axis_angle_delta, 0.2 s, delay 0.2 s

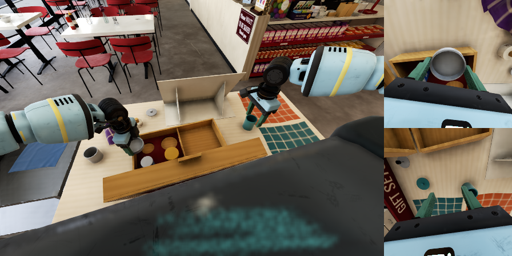R 410 -390 185, -1 1 -100, 100 1 -1, 63. L 497 126 88, 1 0 -100, 94 -34 1, 80. Base. Head -17 52. Camera 105 -22 621, 59 -18 -78, -30 -96 0

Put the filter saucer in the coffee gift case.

right position: 0.0 0.0 0.0
left position: 0.9 -5.7 -0.5; rotation: 0.01 0.02 -1.00 7.6; gripper: 7.0
base: 0.0 0.0 0.0
head: -0.1 0.0
